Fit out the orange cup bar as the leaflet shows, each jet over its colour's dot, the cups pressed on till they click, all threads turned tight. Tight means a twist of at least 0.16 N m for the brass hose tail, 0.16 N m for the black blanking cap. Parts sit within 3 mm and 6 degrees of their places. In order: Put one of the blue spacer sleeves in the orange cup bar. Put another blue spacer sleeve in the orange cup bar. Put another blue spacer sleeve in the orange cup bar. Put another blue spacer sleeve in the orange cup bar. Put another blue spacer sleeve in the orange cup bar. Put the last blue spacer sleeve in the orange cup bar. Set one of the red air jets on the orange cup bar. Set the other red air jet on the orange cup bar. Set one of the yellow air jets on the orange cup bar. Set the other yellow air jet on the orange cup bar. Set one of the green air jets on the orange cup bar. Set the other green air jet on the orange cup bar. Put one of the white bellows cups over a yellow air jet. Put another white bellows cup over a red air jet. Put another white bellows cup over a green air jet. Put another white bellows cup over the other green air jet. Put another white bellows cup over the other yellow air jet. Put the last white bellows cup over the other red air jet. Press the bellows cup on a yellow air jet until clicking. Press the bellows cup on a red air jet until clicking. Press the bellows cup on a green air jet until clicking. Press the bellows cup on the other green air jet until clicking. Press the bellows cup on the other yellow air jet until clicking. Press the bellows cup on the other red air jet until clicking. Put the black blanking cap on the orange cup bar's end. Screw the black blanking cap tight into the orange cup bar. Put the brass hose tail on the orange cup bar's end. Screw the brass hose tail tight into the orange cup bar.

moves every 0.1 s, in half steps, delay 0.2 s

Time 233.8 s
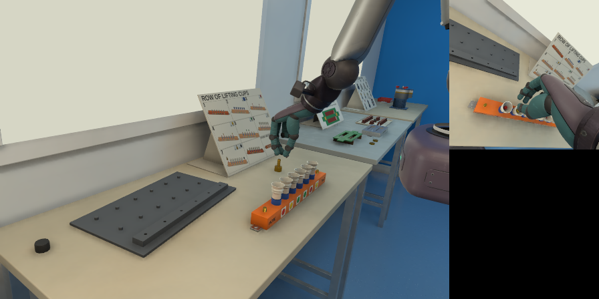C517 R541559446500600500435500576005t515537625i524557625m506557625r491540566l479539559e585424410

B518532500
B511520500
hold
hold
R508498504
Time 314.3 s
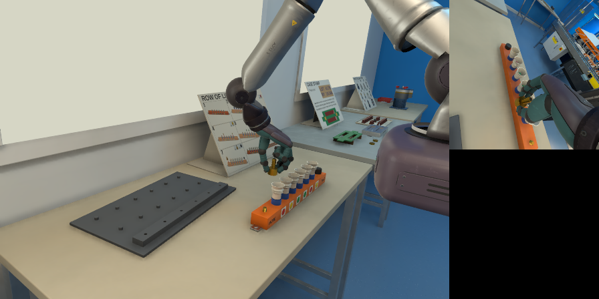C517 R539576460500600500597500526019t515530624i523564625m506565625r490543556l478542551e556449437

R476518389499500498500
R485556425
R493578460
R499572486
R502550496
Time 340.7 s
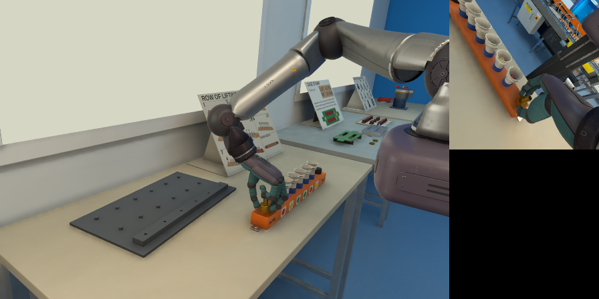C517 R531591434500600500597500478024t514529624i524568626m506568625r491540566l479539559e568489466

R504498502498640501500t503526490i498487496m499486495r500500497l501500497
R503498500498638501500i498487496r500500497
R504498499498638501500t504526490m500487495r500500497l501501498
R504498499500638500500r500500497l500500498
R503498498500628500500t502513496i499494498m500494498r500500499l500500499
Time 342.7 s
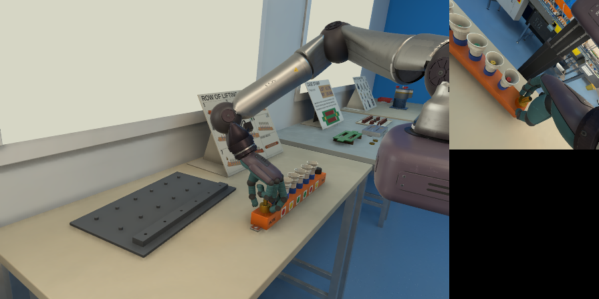C517 R532591434499600499597501474032t515524624i523570625m506570625r490540566l478539560e573491468

R502498496502426499500i500497500m500496500
R503498498t500503500i500496500m500496500
R503498500500484500500i500501500m500501500
R501498502500496500500t500503500
hold
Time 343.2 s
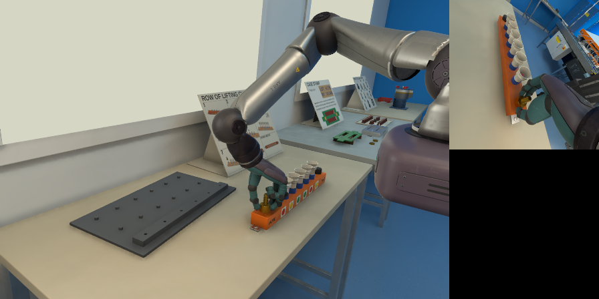C517 R532591434500600500594500534024t515527624i524567625m506565625r490540566l478539560e563487463

Rt500503500
R502500499500504500500i500498500m500498500
R502500499500522500500t501508498i500495499m500495498r500500497l501501498
R502500499500548500500t501511497i499494499m500493498
R501500502500582500500t501512497r500500497l501501497
R501498502500612500500t502514496i499494499m500494498r500500497l501500497e552526527
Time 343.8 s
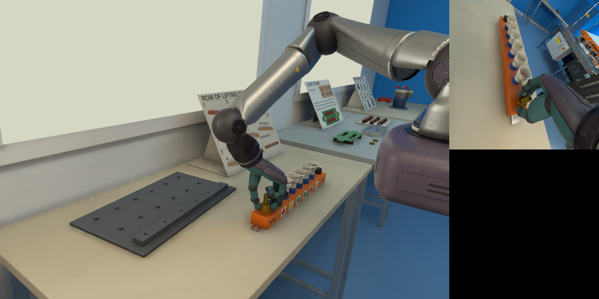C517 R532591434500600500595500532022t515530624i524568625m506567625r490540565l479539559e563487463

R502498503500630500500t503516495i499492498m500493497
R502498503500636500500t503519493i499491497m499491496r500500497l500500498
R504498502500638500500t504521492i499490497m499490496r500500497l500500498e601522533
R504498502500640500500t504524491i499489497m499489496l500500498
R506498501498640501500r500501497l500501498
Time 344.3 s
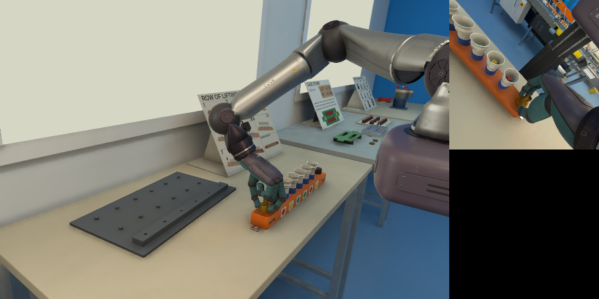C517 R532591434500600500591500459019t514532624i523566625m506565624r490540561l479540555e573491468

R506498501498640501500l500501498
R506498498500640503500
R506498498500636500500t504518494i498492498m500493498
R505498496500616500500t501506498i499497499m500497499
R502498496498588501500t500499500i500501500m500501500r500500501l500500501
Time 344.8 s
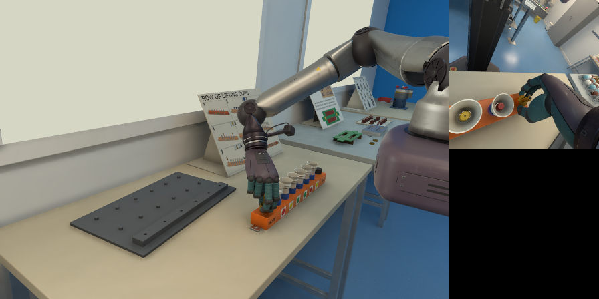C517 R532591435500600500514500401018t514532624i524566625m505564624r490541557l478541552e598492472

R502498496500534503500t500497500i501503500m500503500
R500498497501482502500t501497500i500504500m500504500
R500498497501428502500i500503500
R499500498500392500500i500499500m500501500
R497500500500370500500t500497500i500499500r500500502l500500502
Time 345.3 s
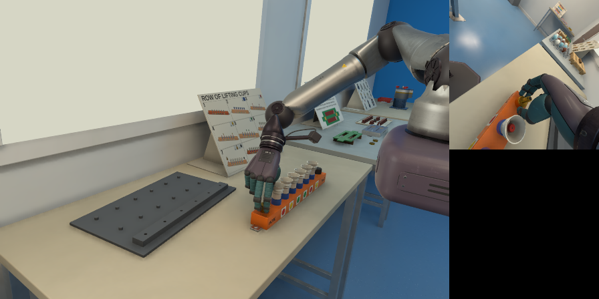C517 R532591435500600500464500407025t513528624i524569625m505568625r490541558l478541553e610489471

R499498498500362500500t501496500m501501500r500499504
R498498497500360500500t501496501i500501501r500499504l501498503
R500498497502360499500r500500504l501498503e379502480
R499498498502360499500r500501503l501499504
R500498497502360499500r500500502
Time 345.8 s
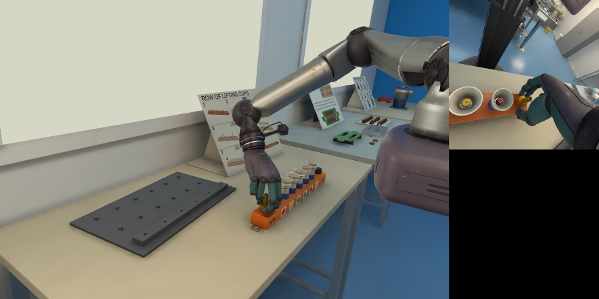C517 R532591435499600500549500413030t514524624i524569625m506570625r490540562l478540555e589493472

R500498497502360499500r500500502
R501498494502364499500t500506500i500493500m500496501l500500501
R502498496502384499500e444480474
R500498497502414499500t500506500i500493500m500496501r500500501
R502498499502466499500t500505500i499498499m500494500
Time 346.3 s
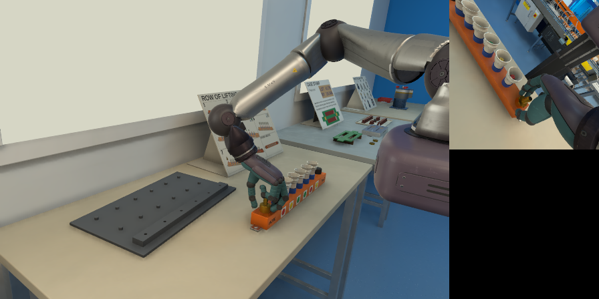C517 R532591434499600499600500494030t515524625i524569626m506569625r490540565l479539559e568490466

R500500500500520500500t500500499m500494500
R501500502500574500500t501510497i498491497m500495497r500500499l500500499
R501500502500610500500t502519494i498487497m499492496r500500497l501500497
R500500500500630500500t503524492i498485496m499489494
R500498500500636500500t503524492r500500497e586528534
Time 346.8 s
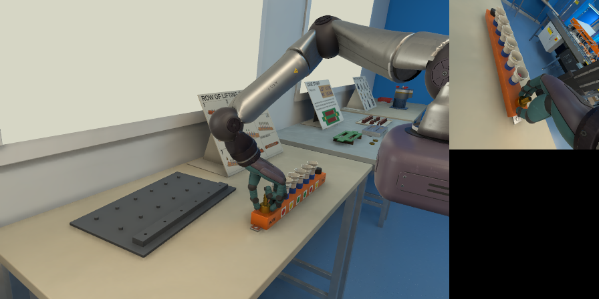C517 R532591434500600500599500513021t515528624i524565625m506565626r490540566l479539559e566489464

R501498502500638500500m500488495r500500497l501500498
R501498502498638501500t503525491i498485495l500500498
R501498502501638502500t504527490m500487495r500500497l500500498
R503498500501638502500i497485495m499486494r500500497l500500498
R503498500500638500500l500501498
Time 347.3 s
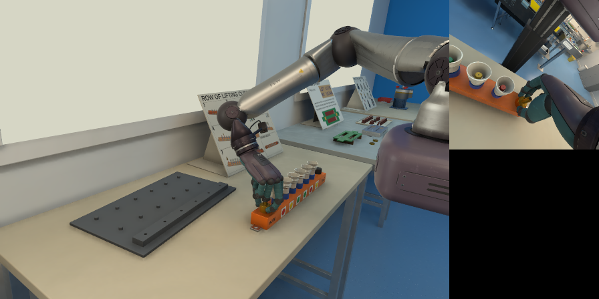C517 R532591435500600500568500426019t514530624i524563626m506565625r490540561l479539555e583494471

R503498500498636501500t503520493i497488496m499489495
R502498499500618503500t501507498i500496499m500496499r500500501l500500501
R502498499500588503500t500499500i501501500m501501500
R502498499501534502500t500497500i501503500m501503500
R502498499500484500500t500496500i500505500m500505500
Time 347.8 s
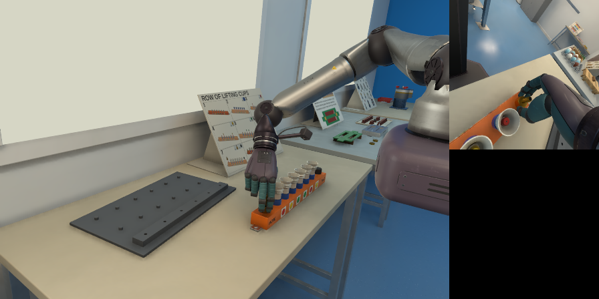C517 R532591435500600500477500403019t514530624i525563626m506565625r491540559l479540553e607491472

R500500500500456500500t501494500i499507499m500506499r500500502l500500502
R499500498500448500500t501496500m499503500l500500504
R500500497500450500500i499502500r500500502
R502500496500452500500m500499500r500500502l501499502
R502500499500454500500i499499500m500499500l500500502
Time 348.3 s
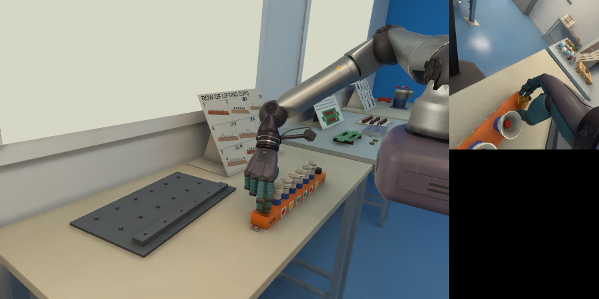C517 R532591435500600500478500402033t515524624i525571625m507572625r491540561l478539556e607491472

R500498500500450500500r500500502
R499498498500424500500r500500502l500500501
R499498498500396500500
R498500497500374500500r499500502e387510488
R499500496502364499500
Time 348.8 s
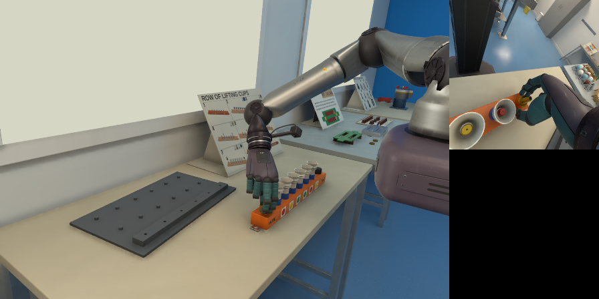C517 R532591435500600500516500401032t515523624i524570625m506571626r491540564l478539559e598493472

R499500496502362499500
R499498496502362499500
R500498497502362499500
R502498496502364499500t500505500i500496500m500494500e425476468
R502498496502384499500
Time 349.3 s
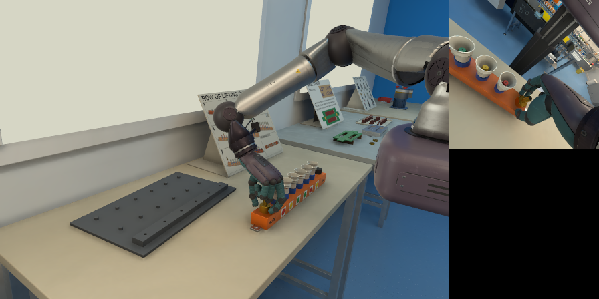C517 R532591434500600499590500456032t515523624i524570625m506571626r490540566l479539559e575493469

R503498498500410500500i500496500m500494500
R502498499500444500500t500504500i500501500m500499500
Rt500504500i500501500
Rt500504500
Rt500504499i500496499m500494498
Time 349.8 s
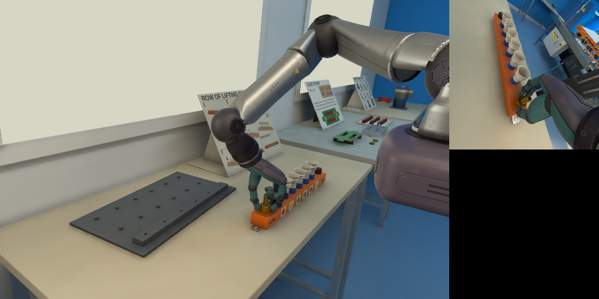C517 R532591434500600499595500531023t515528624i524568625m506566626r490540566l478539559e564488463

Rt501514496i499491498m500489496r500501498l500501498
Rt502522492i498487497m499485494r500500497l501500497
R502498499500512500500t502518494i499492498m499488495l501501497
R500498500500534500500t501518494i499492498m499487495r500500497l501501497
R500498500500566500500r500500497
R501498502501598502500l500500498e545528524
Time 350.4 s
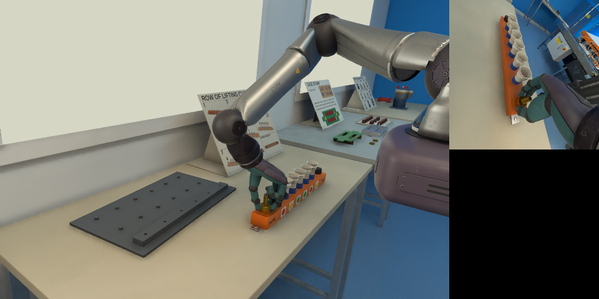C517 R532591434500600500594500534019t515531624i524565625m506565626r490540563l479539557e563488463

R501498502501622502500t502519493i498491497r500501497l500500498
R501498502500634500500l500500498
R502498503498638501500r500501497l500501498
R502498503498638501500t503522492i498490497m501487495l500501498
R504498502498638501500t503525490i498488496m500486494r500501498e618512526
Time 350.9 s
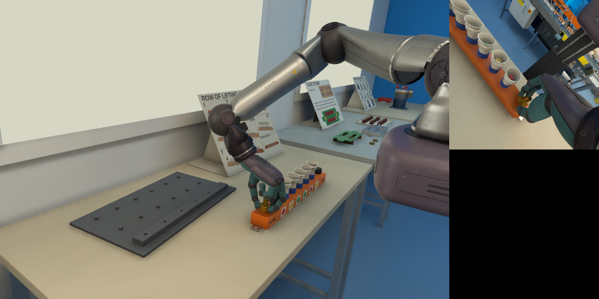C517 R532591434500600500595500468018t515531624i524565625m505564625r490541559l478540553e572492468

R504498502500638500500t504526490m500485494l500501499
R504498499500638500500r500501499
R504498499500638500500r500501499
R504498499501620502500t501513496i499494498m500492497
R503498498500584503500t499500500i500501500m500501500r500499500
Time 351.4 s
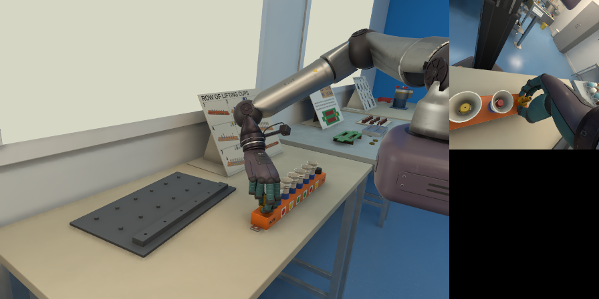C517 R532591435500600500524500403018t515531624i524565625m505564625r490542557l478542551e595494472

R503498498501550502500t500498500i500502500m500502500
R502498496500530500500t500496500i500504500m500504500
R500498497500524500500t501496500i500504500m500504500
R502498496500522500500
R503500498501506502500t500497500i499500500m500502500r500499502l500499501
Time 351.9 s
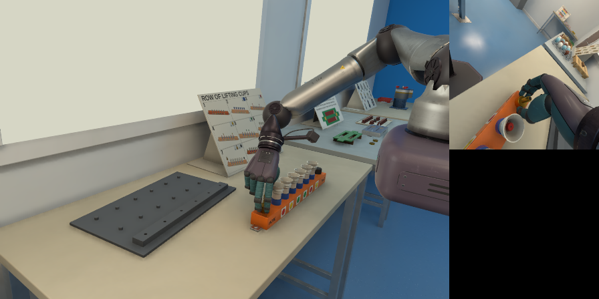C517 R532591435500600500463500407025t514528624i524569625m505567626r490541557l478542551e611490471

R502500499501478502500m501501499r500499506l501497503
R500500500500440500500t500498500l501497504
R500500500500404500500l501499505
R499498498500378500500i500501500r500500502l500500504
R498498497500366500500r500500502
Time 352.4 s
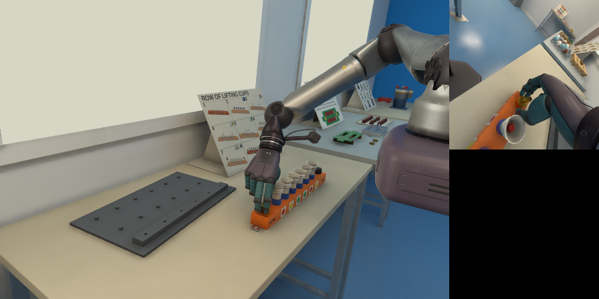C517 R532591435500600500469500405030t514524624i523569625m506570625r490540561l479539554e610490472

R498498497500362500500r500500502l500500502e370514491
R498498497502362499500r500500502
R499498496502360499500r500500502l501500501
R499498496502360499500e387492471
R500498497500360497500l500500501
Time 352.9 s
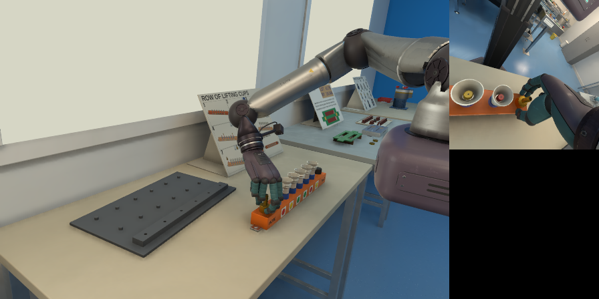C517 R532591435499600500557500418031t515524624i523570625m506570625r490540565l478539559e587494472

R500498497502360499500
R500498497502374499500t500504500i500497500m500496500
R502498496502394499500e450478475
Rt500504500m500496500
R502498499500492500500t500504500i500497500m500496500
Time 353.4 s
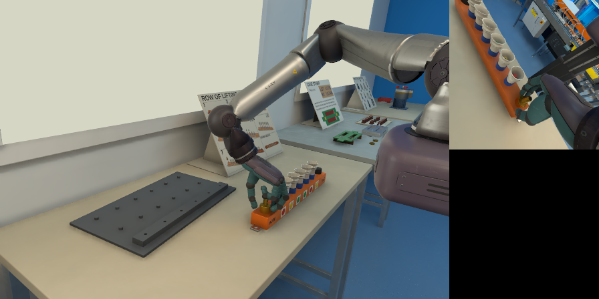C517 R531591434499600499600501503030t515524624i523570625m506570625r490540566l478539560e567490465

R501500502500550500500m500496500
R501500502500596500500t500504500i500502500m500501500
R501500502500622500500t501504499i500499500m500498499e560530528
R501500502500634500500t503514496i499494499m500492497r500500498l501500498
R504500502500638500500t504523492i499488497m499486495r500500497
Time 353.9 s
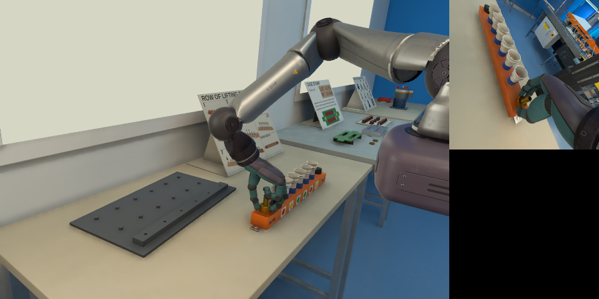C517 R532591434500600500600500505022t514529624i523567625m506566626r490540566l478539560e567490465

R504498502500638500500t504526490i498487496m499485494l501500497
R504498502500640500500i498487496m500485494r500500497
R504498502498640501500t504526490r500500497l501500497e630504519
R506498501498624501500r500500497
R506498501498594501500r500500497l500500498
